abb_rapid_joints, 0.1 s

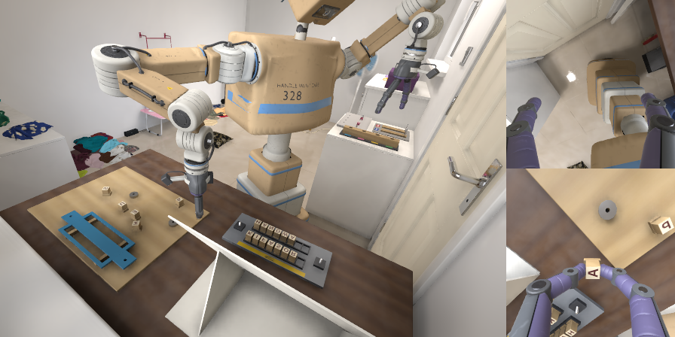R joints 81 89 -96 129 -77 -10 -33, 215 -454 813, 0 1 -100, -95 31 1, 11, tips 0 -11 145, 0 16 146. L joints 149 27 -112 118 -71 47 -91, 308 200 1090, 0 0 -100, 0 -100 0, 126, tips 0 75 146, 0 -74 147. Torso joints 463. Base. Camera 694 -632 1292, -68 50 -54, 54 84 10
T_ROB_R: MoveAbsJ [81.0,89.1,-95.5,129.3,-77.0,-10.1,-32.7], vmax, fine, tool0;
T_ROB_R: g_MoveTo 10.8;
T_ROB_R: Set_thumb [0.0,-11.4,144.9];
T_ROB_R: Set_index [0.0,16.0,146.0];
T_ROB_L: MoveAbsJ [148.7,26.6,-112.3,117.8,-70.9,46.6,-91.0], vmax, fine, tool0;
T_ROB_L: g_MoveTo 126.1;
T_ROB_L: Set_thumb [0.0,74.6,146.0];
T_ROB_L: Set_index [0.0,-74.0,146.6];
Set_torso [462.5];
Set_base [0.0,0.0,0.0];

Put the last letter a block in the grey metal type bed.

T_ROB_R: MoveAbsJ [86.9,75.1,-98.5,123.0,-79.3,-8.4,-15.5], vmax, fine, tool0;
T_ROB_R: g_MoveTo 0.0;
T_ROB_R: Set_thumb [0.0,16.2,127.9];
T_ROB_R: Set_index [0.0,-27.0,118.0];
T_ROB_L: MoveAbsJ [149.2,26.5,-112.2,117.4,-71.1,47.2,-91.3], vmax, fine, tool0;
Set_torso [459.7];
